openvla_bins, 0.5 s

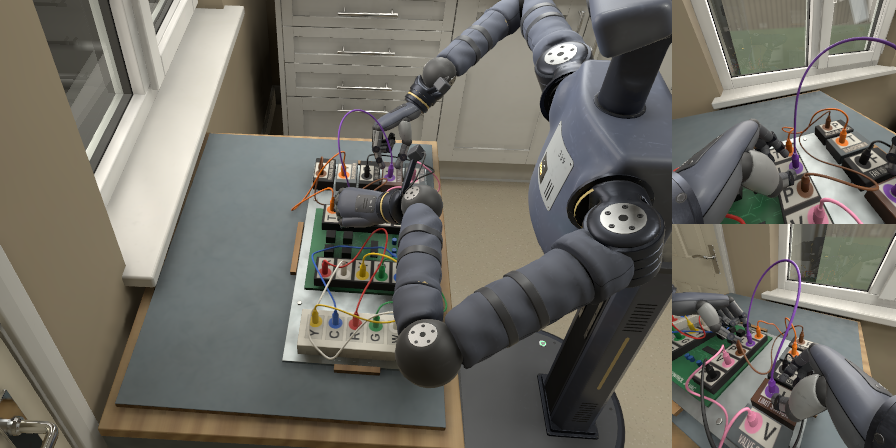R 120 -135 1403, -2 98 20, -99 0 -10, 9, tips 15 30 124, 15 64 125, 6 43 73, -10 40 66, -22 39 59. L 32 -34 1302, -10 16 98, 98 18 7, 10, tips 15 -30 124, 16 -65 126, 7 -45 70, -10 -41 61, -22 -40 57. Base. Camera 977, 1 -70 -71

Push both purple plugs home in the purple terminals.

129 106 126 159 107 117 23 128 128 128 128 128 128 128 128 128 128 128 128 128 128 128 128 128 106 95 146 151 27 128 128 128 127 129 128 127 128 130 128 128 130 128 128 129 128 128 128
